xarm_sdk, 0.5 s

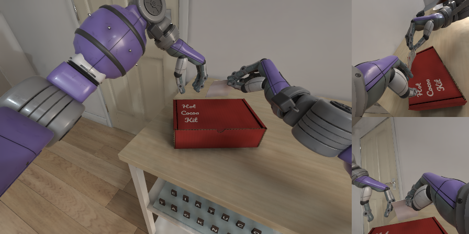R 634 -86 939, 61 66 -43, 74 -28 62, 0, tips 15 40 123, 21 49 125, 5 51 124, -13 47 122. L 652 26 900, -4 -2 -100, -41 91 0, 31, tips 15 -24 125, 21 -70 125, 5 -69 125, -13 -71 122. Base. Camera 230 12 1104, 80 11 -60, 13 -99 0
right.set_servo_cartesian([633.7, -86.5, 939.2, 124.9, -41.2, 112.4])
right.set_gripper_position(0)
right.move_thumb(15.2, 39.6, 123.3)
right.move_index(21.0, 49.3, 124.9)
right.move_middle(4.5, 50.6, 124.4)
right.move_ring(-12.6, 47.2, 121.7)
left.set_servo_cartesian([651.6, 25.6, 899.5, -179.8, -2.7, -156.0])
left.set_gripper_position(274)
left.move_thumb(15.0, -23.6, 124.5)
left.move_index(20.7, -69.6, 125.0)
left.move_middle(4.5, -69.4, 125.0)
left.move_ring(-12.6, -70.9, 121.8)
base.move(0.0, 0.0, 0.0)

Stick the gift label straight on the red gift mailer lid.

right.set_servo_cartesian([622.3, -87.9, 914.2, 127.3, -42.7, 108.8])
right.move_thumb(17.2, 48.5, 120.4)
right.move_index(20.0, 41.3, 121.9)
right.move_middle(4.5, 48.6, 124.4)
right.move_ring(-12.6, 47.1, 121.7)
left.move_thumb(14.9, -23.7, 124.5)
left.move_index(20.7, -69.2, 125.5)
left.move_middle(4.5, -69.5, 125.0)
base.move(0.0, 0.1, 0.0)
